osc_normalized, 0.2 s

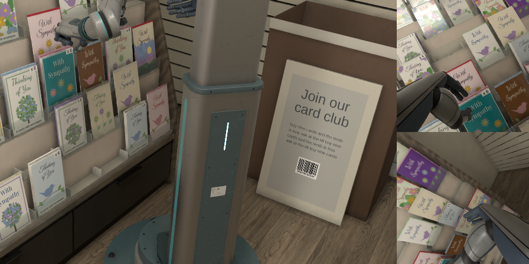R 343 -22 855, 7 99 -14, 87 -13 -48, 93, tips 15 -10 122, 21 103 119, 4 105 123, -13 105 119, -28 101 98. L 229 331 758, 50 5 -86, -72 -54 -45, 24, tips 15 -28 122, 24 -67 123, 6 -67 123, -9 -32 78, -19 -32 71. Camera -1293 626 1307, 80 -39 -46, -38 -92 10

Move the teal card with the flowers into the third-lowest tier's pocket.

[0.000, 0.000, 0.000, 0.000, 0.000, 0.000, -1.00, 0.000, 0.000, 0.000, 0.000, 0.000, 0.000, 0.000, 0.000, 0.000, 0.000, 0.000, 0.000, 0.000, 0.000, 0.000, -0.017, -0.005, 0.003, 0.006, -0.002, 0.000, 0.50, 0.000, 0.000, 0.000, 0.000, 0.000, 0.000, 0.000, 0.000, 0.000, 0.000, 0.000, 0.000, 0.000, 0.000, 0.000]
